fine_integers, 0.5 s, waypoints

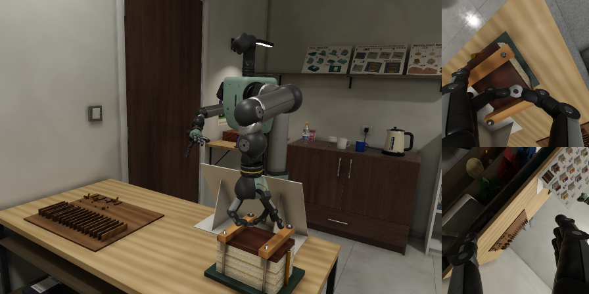R 279 -221 202, 34 76 -56, -31 65 69, 126, tips 0 -76 145, 23 74 147, 0 74 147, -23 74 147. L 355 763 203, -4 0 -100, 100 -4 -4, 16, tips 0 18 129, 23 -82 144, 0 -15 131, -23 -82 144. Base. Camera 707 1493 592, -32 -92 -21, -95 32 4
27860,-22073,20150,-1953,24252,11348,12610,0,-7569,14527,2303,7423,14676,0,7392,14673,-2303,7385,14695,35463,76296,20346,-22471,-21516,436,1600,0,1845,12861,2303,-8169,14396,0,-1525,13067,-2303,-8212,14371,0,0,0

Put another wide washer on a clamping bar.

27906,-22066,20132,-1949,24258,11350,12610,0,-7556,14534,2303,7365,14635,0,7363,14678,-2303,7378,14701,32557,80798,19117,-21804,-21938,375,122,0,1469,12656,2303,-8137,14412,0,-930,12801,-2303,-8180,14388,-5,9,2
